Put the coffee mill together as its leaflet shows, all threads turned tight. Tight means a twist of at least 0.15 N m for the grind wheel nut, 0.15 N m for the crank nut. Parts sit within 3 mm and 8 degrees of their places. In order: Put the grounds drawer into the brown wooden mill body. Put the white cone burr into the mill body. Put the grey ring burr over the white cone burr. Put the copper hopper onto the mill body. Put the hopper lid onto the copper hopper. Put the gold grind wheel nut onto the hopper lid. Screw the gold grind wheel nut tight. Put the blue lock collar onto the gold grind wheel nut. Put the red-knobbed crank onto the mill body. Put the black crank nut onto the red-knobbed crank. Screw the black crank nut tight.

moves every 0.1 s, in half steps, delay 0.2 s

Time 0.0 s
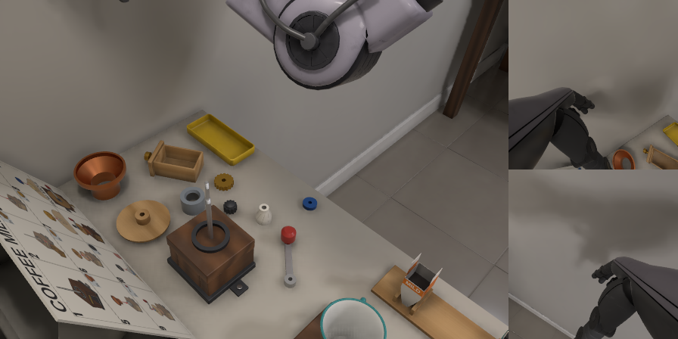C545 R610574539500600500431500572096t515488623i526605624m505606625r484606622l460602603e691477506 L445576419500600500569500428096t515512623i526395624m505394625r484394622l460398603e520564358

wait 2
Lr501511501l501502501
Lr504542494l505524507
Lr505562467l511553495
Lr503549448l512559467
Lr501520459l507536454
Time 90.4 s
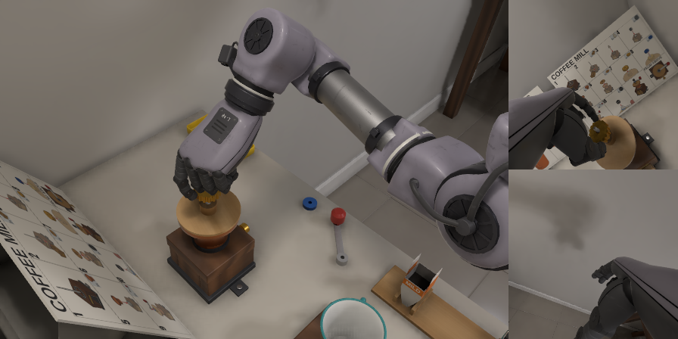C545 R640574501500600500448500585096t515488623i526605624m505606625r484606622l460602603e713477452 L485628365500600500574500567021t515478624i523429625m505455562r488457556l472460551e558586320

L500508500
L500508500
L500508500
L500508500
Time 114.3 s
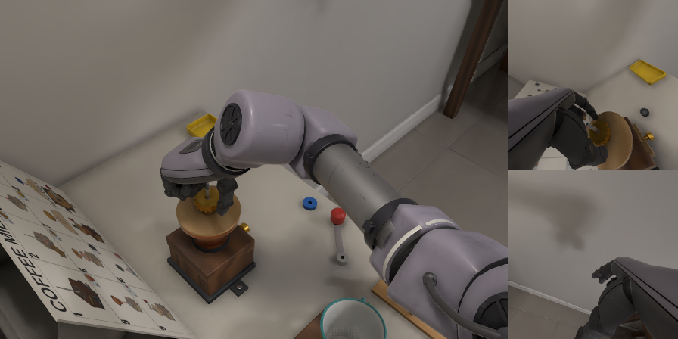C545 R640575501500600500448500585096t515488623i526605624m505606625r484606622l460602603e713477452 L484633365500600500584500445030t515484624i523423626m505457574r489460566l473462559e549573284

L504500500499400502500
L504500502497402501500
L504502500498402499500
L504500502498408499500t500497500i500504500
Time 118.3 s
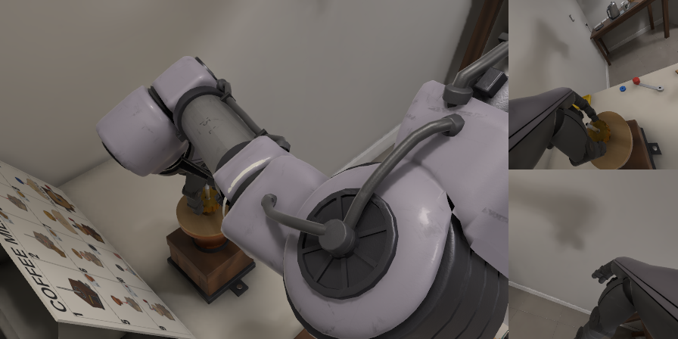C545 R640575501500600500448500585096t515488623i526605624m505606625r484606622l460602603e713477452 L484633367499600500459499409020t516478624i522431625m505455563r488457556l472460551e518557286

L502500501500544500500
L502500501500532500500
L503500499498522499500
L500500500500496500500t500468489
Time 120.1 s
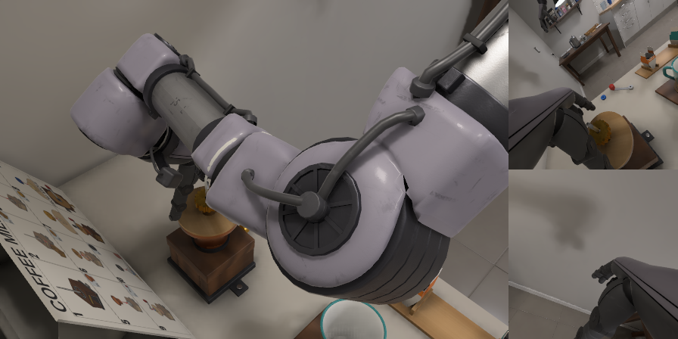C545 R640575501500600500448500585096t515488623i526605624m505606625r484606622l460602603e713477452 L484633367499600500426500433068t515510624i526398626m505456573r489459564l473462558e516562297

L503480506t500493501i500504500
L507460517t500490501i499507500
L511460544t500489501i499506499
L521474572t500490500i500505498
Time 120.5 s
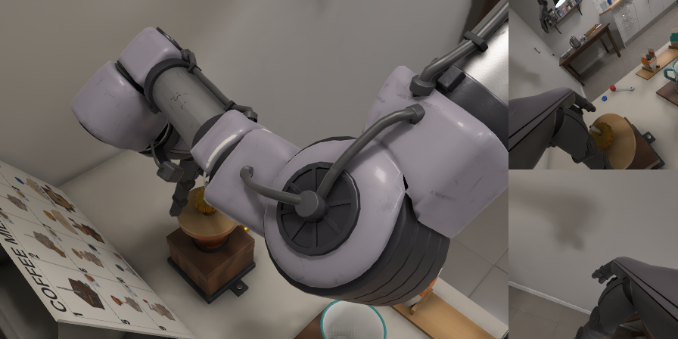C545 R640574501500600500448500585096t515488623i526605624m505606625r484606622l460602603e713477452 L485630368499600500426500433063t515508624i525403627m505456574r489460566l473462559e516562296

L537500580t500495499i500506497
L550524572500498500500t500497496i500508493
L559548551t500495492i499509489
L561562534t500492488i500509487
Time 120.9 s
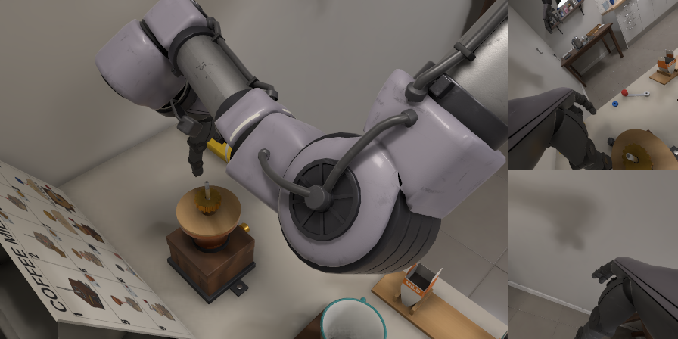C545 R640574501500600500448500585096t515488623i526605624m505606625r484606622l460602603e712477452 L490627383500600500426500432047t515496625i524412624m505456574r489460566l473462559e519568305

L561570525t500491487i499508491
L562570524t500494493i500504496
L562570524500498500500t500496496i500503499
L562572524t500501500i500501500
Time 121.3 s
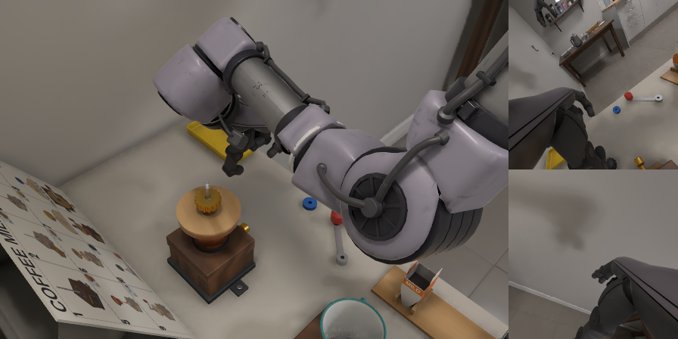C545 R640574501500600500448500585096t515488623i526605624m505606625r484606622l460602603e712477452 L504641391500600500427500432031t516486611i524424610m505456574r489460566l473462559e533578315

L564572525t500496500i500505499m500500499r500500499l500500499
L561568525t500500499i500501500m500501500r500500501l500501500
L556562523t500497498i500499500
L549556519t500496499i500503499m500500499r500500499l500500499
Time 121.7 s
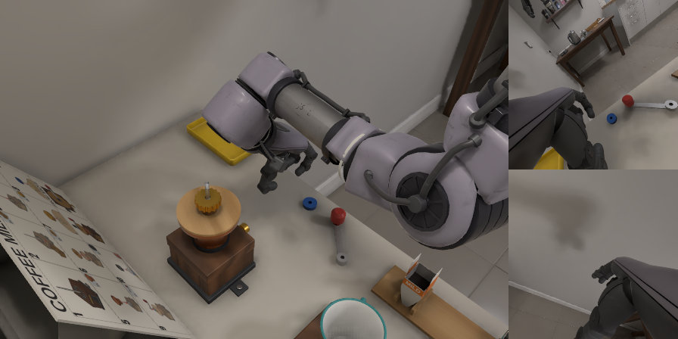C545 R640574501500600500448500585096t515488623i526605624m505606625r484606622l460602603e712477452 L518657396500600500427500431026t516483610i523428609m505456574r489460565l473462559e547584324

L542548515500498500500t500499500i500499500m500499500r500500499l500499500
L532534512l500500501
L517520507t500501500m500500501r500500501l500500501
L507506504
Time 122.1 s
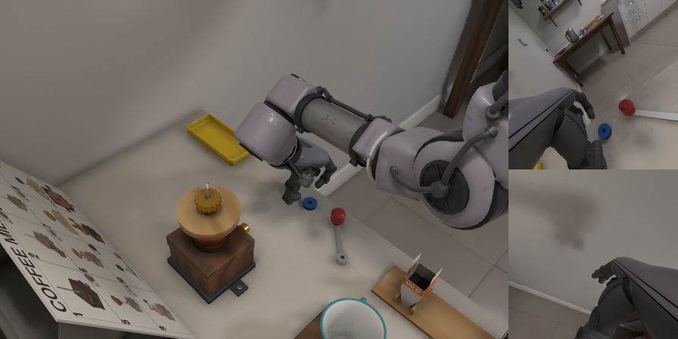C545 R640574501500600500448500585096t515488623i526605624m505606625r484606622l460602603e712477452 L528668400500600500428500431024t516481608i523428609m505456574r489460565l473462559e555585331

hold
hold
L498512499
L498524499
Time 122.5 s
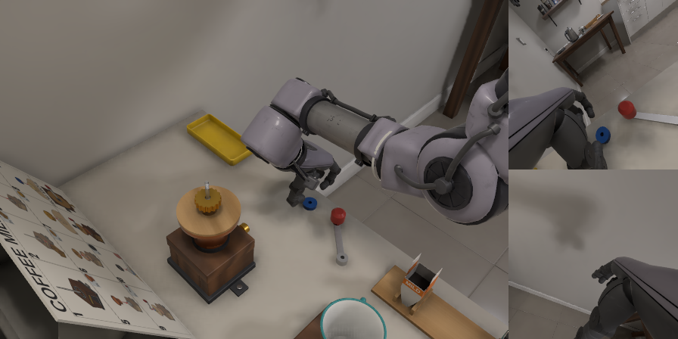C545 R640574501500600500448500585096t515488623i526605624m505606625r484606622l460602603e713477452 L529670401500600500428500431025t516481608i523426609m505456574r489460566l473462560e557585333

L498526499
L500524500t500497500i500501500
L500520500t500494500i500505500
L500516500
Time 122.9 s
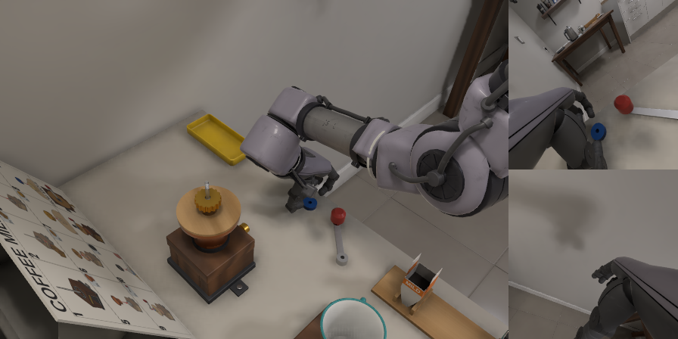C545 R640574501500600500448500585096t515488623i526605624m505606625r484606622l460602603e713477452 L529675401500600500428500431025t516481608i523426609m505456574r489460566l473462560e555585335

L500508500i500505500
Li500505500
L500500500t500499500i500505500
Lt500499500i500505500
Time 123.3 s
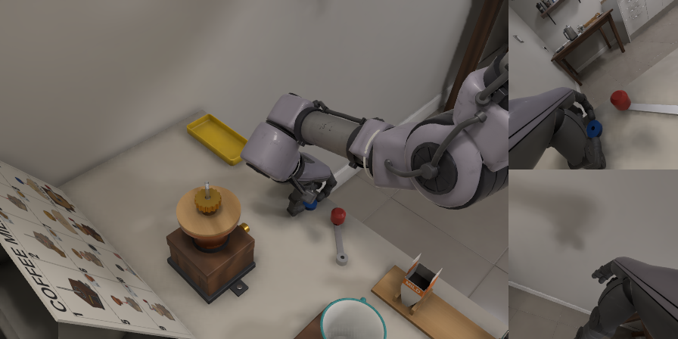C545 R640575501500600500448500585096t515488623i526605624m505606625r484606622l460602603e713477452 L529677401500600500428500431016t516475608i523432609m505456574r489460566l473462560e554585337

Lt500497500i500505500
Lt500500499i500501499
Lt500497498i500502498m500500497r500500497l500500498
hold
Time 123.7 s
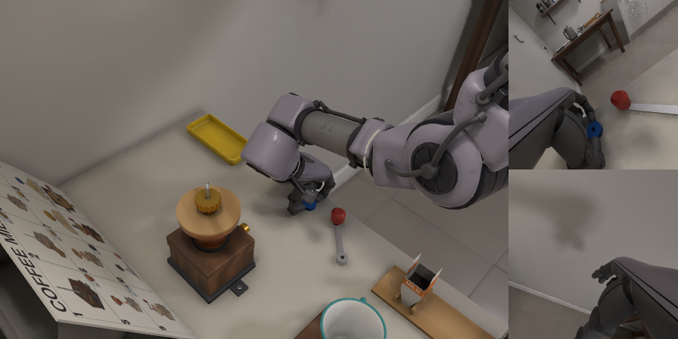C545 R640574501500600500448500585096t515488623i526605624m505606625r484606622l460602603e713477452 L529677401500600500428500431013t516475609i522437610m505456574r489460566l473462560e554585337

L498496499t501496499i500504499m500500497r500500497l500500497
L495474497m500500497r500500497
L487450491m500500497r500500497l500500498
L471432478500504500500i500505498m500500497r500500497l500500498
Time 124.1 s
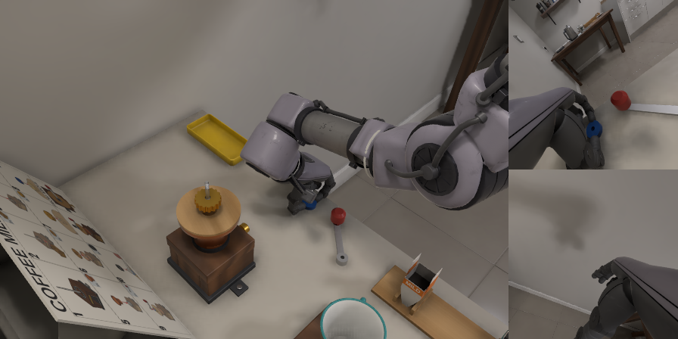C545 R640574501500600500448500585096t515488623i526605624m505606625r484606622l460602603e713477452 L529676401500600500428500431012t515473608i522437609m505456571r489460563l473462557e554585337

L456426468498506499500
L450422462498506499500t500497499m500500497r500499498l500499498
L446418460500508500500
L447418459500508500500
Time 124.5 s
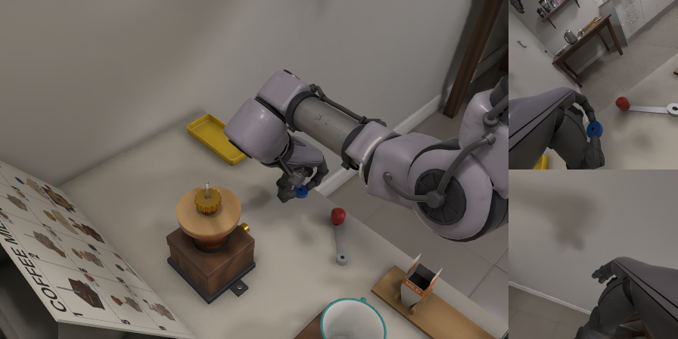C545 R640574501500600500448500585096t515488623i526605624m505606625r484606622l460602603e713477452 L522662395500600500426500433012t516473608i522437609m505456568r489460559l473462555e553585327

L446420460499506497500m500499498r500499499l500499499
L446422460499506497500
L445422462500506500500
L446420460500506500500
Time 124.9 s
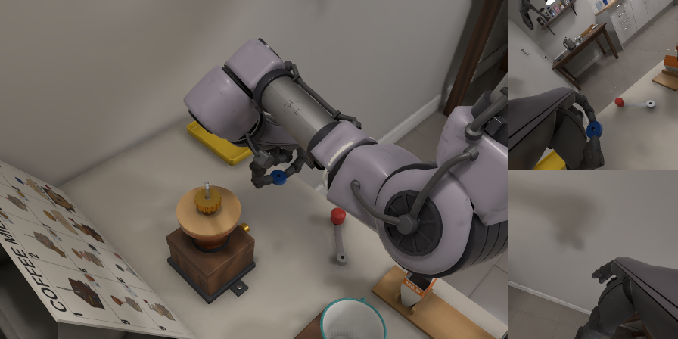C545 R640574501500600500448500585096t515488623i526605624m505606625r484606622l460602603e713477452 L511644387500600500423500437012t515473608i522437609m505456565r488459558l473461553e541581315

L445422459499508497500
L441438458499508497500
L438454454501506498500
L444482457500504500500
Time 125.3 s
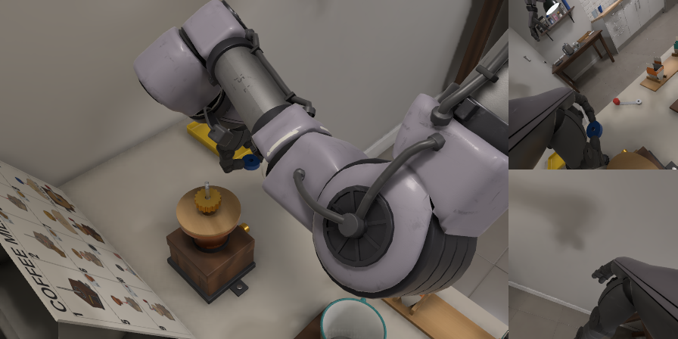C545 R640574501500600500448500585096t515488623i526605624m505606625r484606622l460602603e713477452 L499627378500600500419500441012t515473608i522437609m505455564r488458558l472461553e525571303

L450502462500504500500
L462510473
L473508479498502499500
L486504488
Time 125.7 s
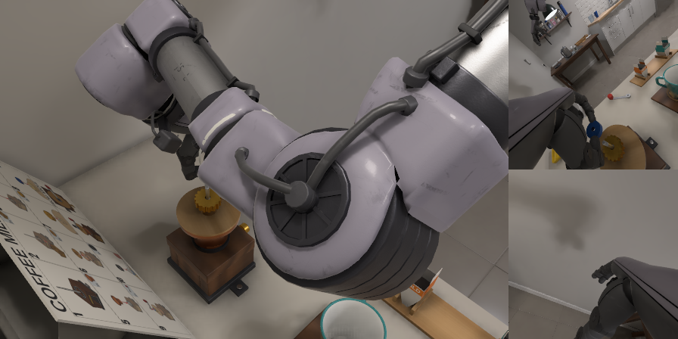C545 R640574501500600500448500585096t515488623i526605624m505606625r484606622l460602603e713477452 L487624369500600500417500444012t515473608i522437609m505455564r488458558l472461553e514561296

hold
hold
hold
L500502500502500501500
L502504501
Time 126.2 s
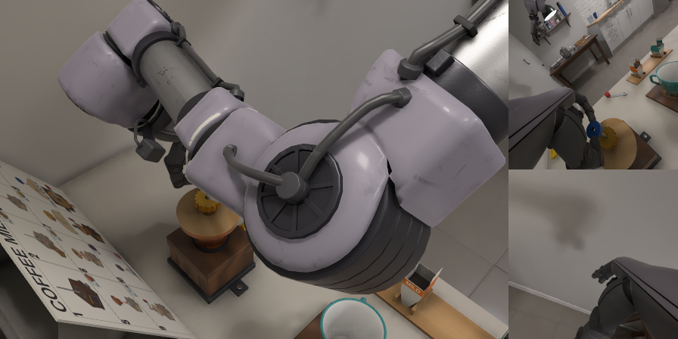C545 R640574501500600500448500585096t515488623i526605624m505606625r484606622l460602603e713477452 L484625367500600499417500444012t515473608i522437609m505455564r488458558l472461553e513559297

L502506501
L502508501
L500508500
L500508500
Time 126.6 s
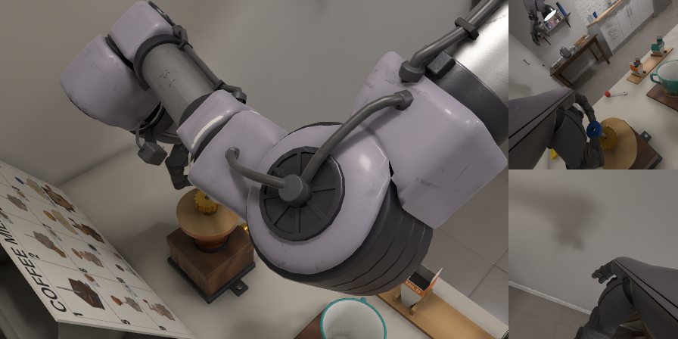C545 R640574501500600500448500585096t515488623i526605624m505606625r484606622l460602603e713477452 L485626367500600500417500444012t515473608i522437609m505455564r488458558l472461553e513560297

L500510500
L500510500
L500510500
L500510500
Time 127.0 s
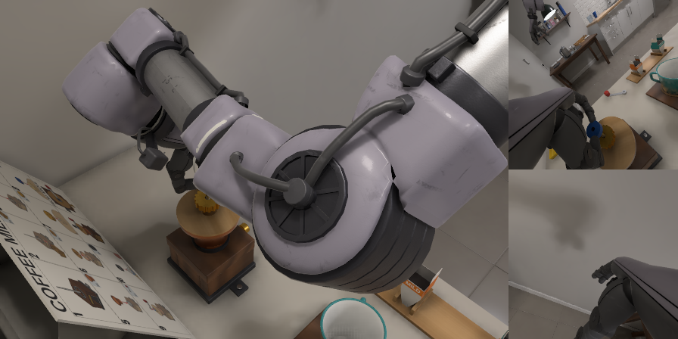C545 R640574501500600500448500585096t515488623i526605624m505606625r484606622l460602603e713477452 L485628367500600500417500444012t515473608i522437609m505455564r488458558l472461553e514561298

L500508500
L500508500
L500510500
L500510500
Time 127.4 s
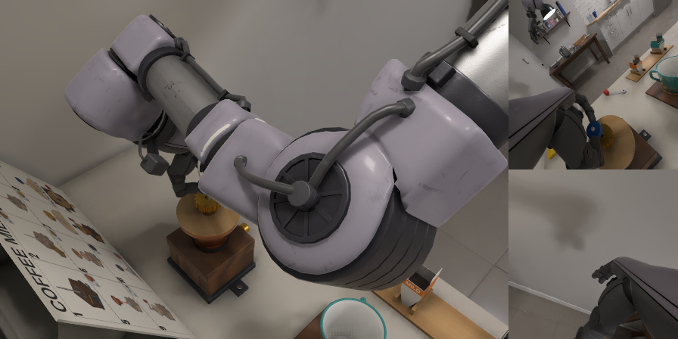C545 R640574501500600500448500585096t515488623i526605624m505606625r484606622l460602603e713477452 L485630367500600500417500444012t515473608i522437609m505455564r488458558l472461553e515562299

L500510500t502497499l500500499
L500510500
L500508500
L500508500
